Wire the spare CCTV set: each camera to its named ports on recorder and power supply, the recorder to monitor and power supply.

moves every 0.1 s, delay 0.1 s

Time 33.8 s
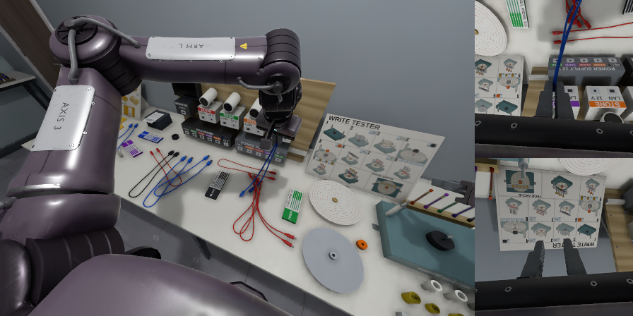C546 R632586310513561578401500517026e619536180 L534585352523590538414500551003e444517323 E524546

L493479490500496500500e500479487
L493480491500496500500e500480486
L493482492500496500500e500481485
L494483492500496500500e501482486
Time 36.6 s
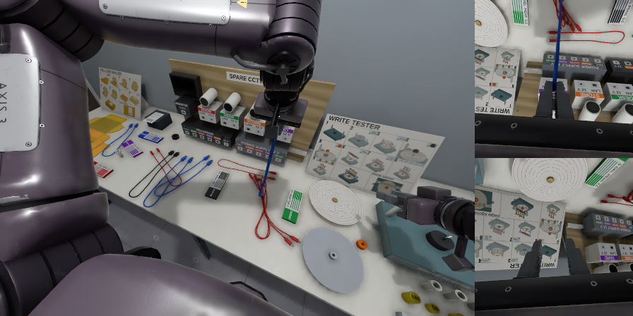C546 R600599309496567574400501494032e623554185 L530572346518590540409500542003e443502313 E524546

R451525499496490500500e497549528
R453526502496491499500
R454528504496491499500
R457532505496491499500
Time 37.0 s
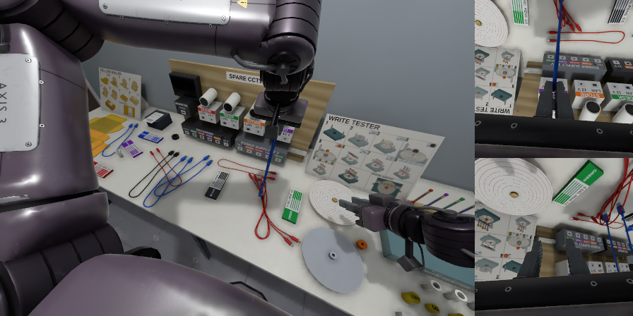C546 R577613310485572567402500478032e621580200 L530572346518590540409500542003e444502312 E524546

R459533507496491499500
R460534507496492499500
R461534507497492499500
R463532507497492499500
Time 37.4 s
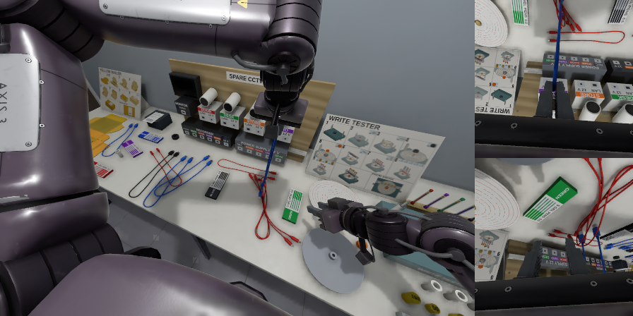C546 R559628314478576561406500465032e614594211 L530572346518590540409500542003e444502312 E524546

R467528505497493499500
R475520504498495499500
R484513502498497499500
R493506500
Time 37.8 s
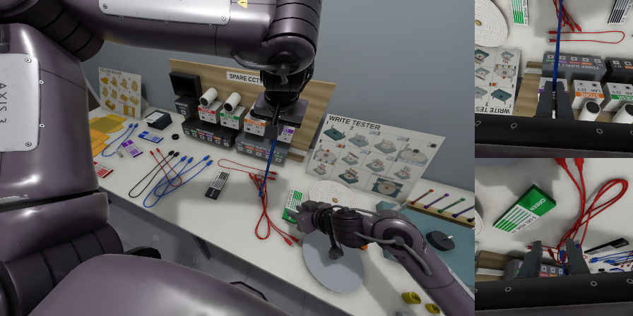C546 R548638316474579556410500457032e609601218 L530572346518590540409500542003e444502312 E524546

R498501499
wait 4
R499499499
hold
hold
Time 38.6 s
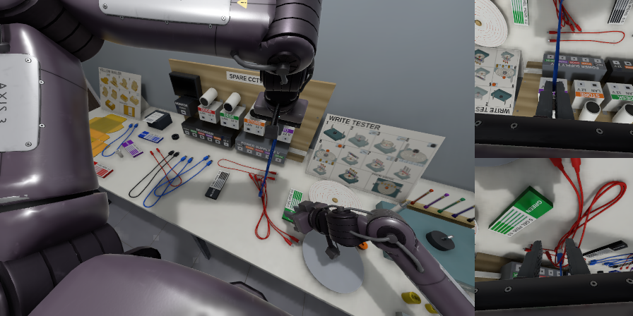C546 R548638316474579555410500457032e609601218 L530572346518590540409500542003e444502312 E524546

R496500500500502500504
R492502501499506500500
R488504503498510500500
R485506505497513499500
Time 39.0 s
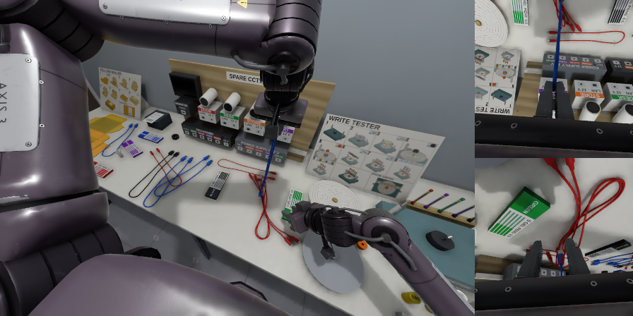C546 R546639317477580556407500463032e607603219 L530572346518590540409500542003e444502312 E524546

R482508505497515499500
R481508505497516499500
R481508504496517500500
R480508504496517500500
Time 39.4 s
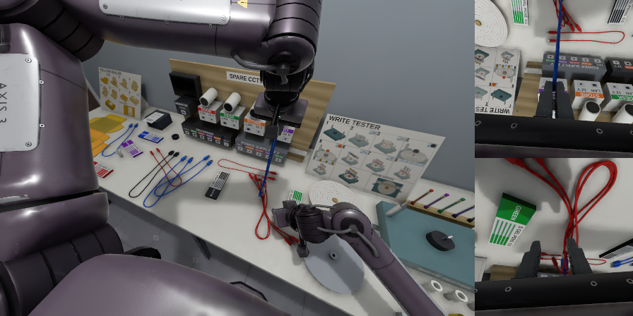C546 R537643319493583555401499489036e595611231 L530572346518590540409500542003e444502312 E524546

R480508504496516499500
R481508505497516499500
R485509505498513499500e461514508
R490512504498510499500e480507503
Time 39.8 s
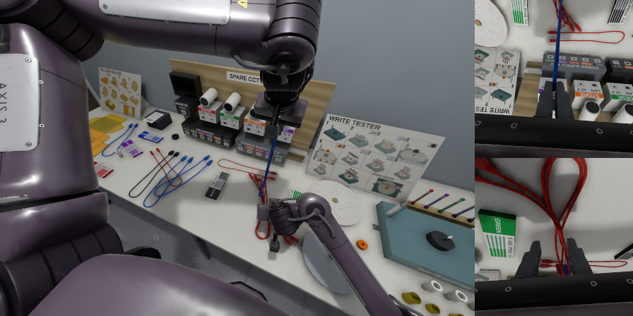C546 R529648322506586551401500512036e576618238 L530572346518590540409500542003e444502312 E524546

R494514505499506500500e505495507
R498516506499503500500e522486513
R502518507e526482514
R502517507e524483513
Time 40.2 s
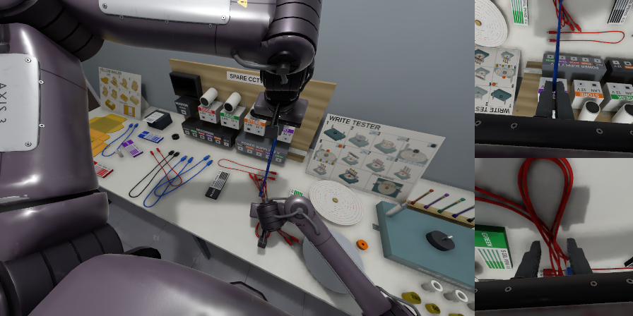C546 R528656325510587549402501519036e581614242 L530572346518590540409500542003e444502312 E524546

R502514505e517487510
R501511504e512491507
R500506502e507495505
Re503499502
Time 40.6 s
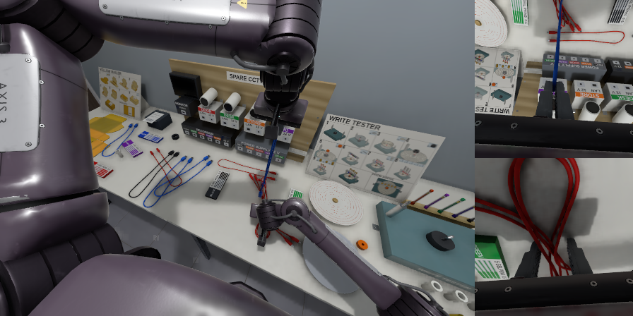C546 R528661328510587549402500519036e586610245 L530572346518590540409500542003e444502312 E524546

hold
R500499499500500500470
hold
hold
hold
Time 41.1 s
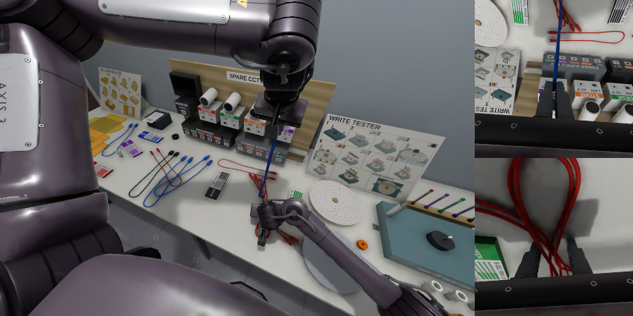C546 R528661328510587549402500519036e586610245 L530571346518590540409500542003e444502312 E524546

hold
hold
hold
hold
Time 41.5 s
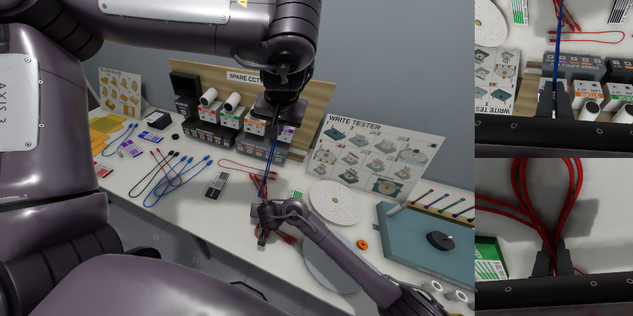C546 R528661328510587549402500519006e585610245 L530572346518590540409500542003e444502312 E524546

hold
hold
hold
hold
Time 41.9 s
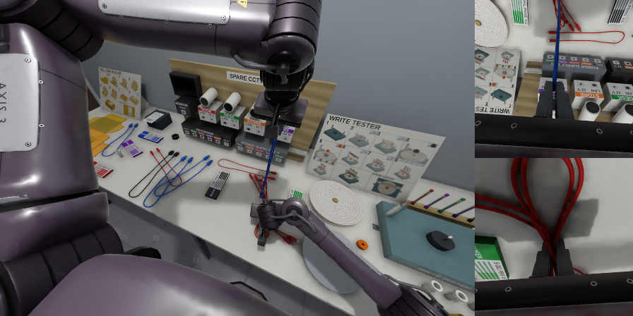C546 R528661328510587549402500519006e586610245 L530572346518590540409500542003e444502312 E524546

R500499498
R498499494500502501500
R495499490499505501500
R493499486499508500500
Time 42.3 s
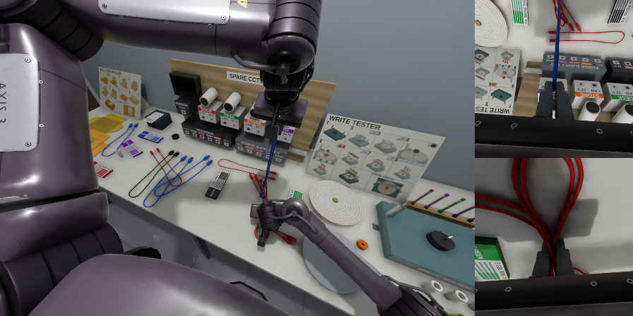C546 R528661326510587548402500521006e583612243 L530572346518590540409500542003e444502312 E524546

R492499484499509500500
R492499483498510501500
R491500482498510501500
R491500482498510501500
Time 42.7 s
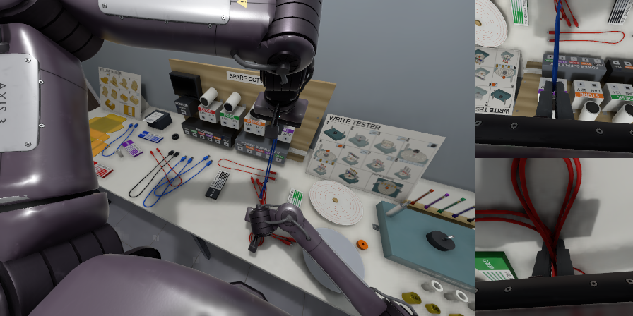C546 R524660319516588544406500535006e574619237 L530571346518590540409500542003e444502312 E524546

R492499483498509500500
R493499485498508500500
R495499489499506500500
R497499494500503500500
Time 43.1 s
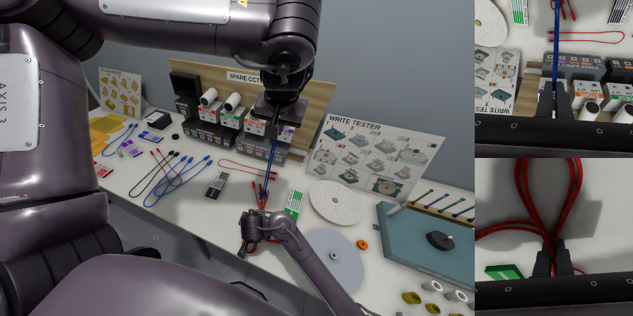C546 R521660313521590539411500546006e567623232 L530572346518590540409500542003e444502312 E524546

R500500497500501500500
hold
hold
hold
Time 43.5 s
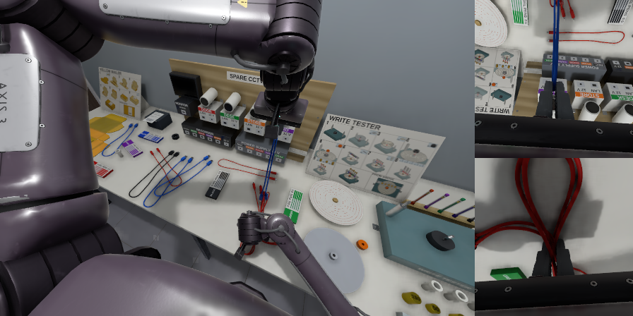C546 R520660312521590539412500548006e567623232 L530572346518590540409500542003e444502312 E524546

hold
L500499498500503500500
L501500498500507500500
L501502497500511500500
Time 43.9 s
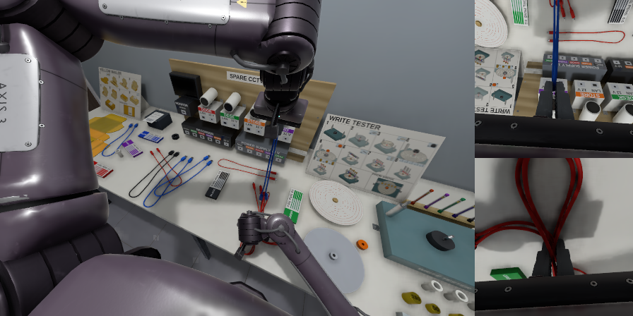C546 R520660312521590539412500548006e567623232 L530572346520590539411500545003e443502313 E524546

L501503496500514500500
L502503496500517500500
L502503496500518500500
L501503496500518500500
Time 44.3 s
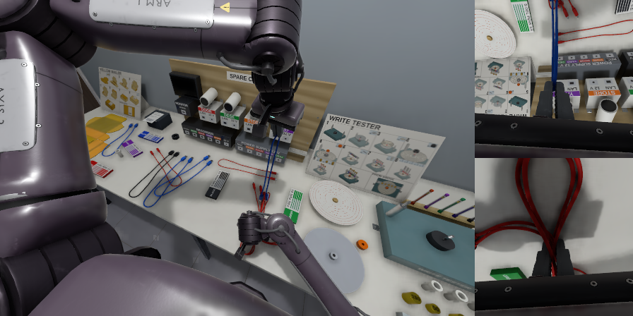C546 R521660312521590539412500548006e567623232 L531573345527590535421500561003e439505314 E524546

L501503495500518499500e488505501
L502503495500518499500
L502503495500518500500
L502503495500518500500
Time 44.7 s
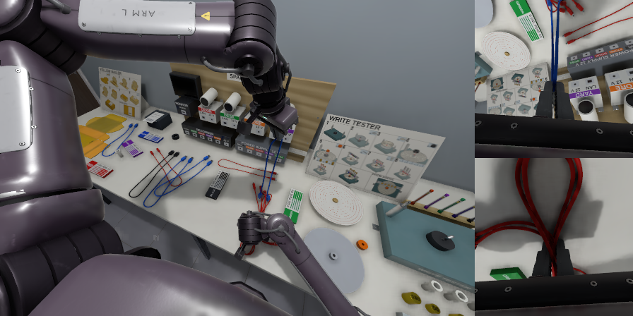C546 R521661312521590539412500548006e567623232 L531575343537590524444500583003e432508315 E524546

L502503495500518500500
L502501496500518500500
R500499499 L503499497500518500500
L504498497500518500500
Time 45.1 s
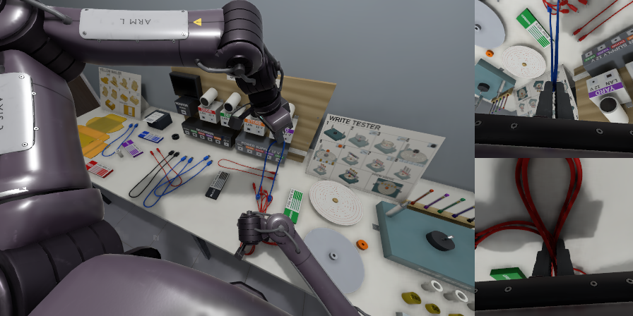C546 R521661312521590539412500548006e567623232 L532576342542590513469501595003e429511316 E524546

L505498497501518500500e504499500
L505498497501518500500e506498500
L504497497500518500500e507499502
L504497498500518500500e509498502
